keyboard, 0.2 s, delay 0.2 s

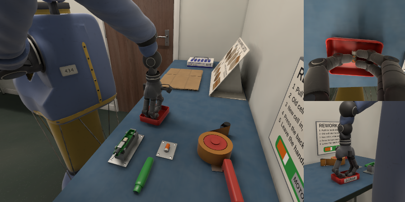R -5 430 645, 1 100 0, -45 1 -90, 7, tips 0 -16 159, 15 14 160, -15 14 159. Camera 444, -2 48 88, 100 5 0

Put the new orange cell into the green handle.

> r7 z5
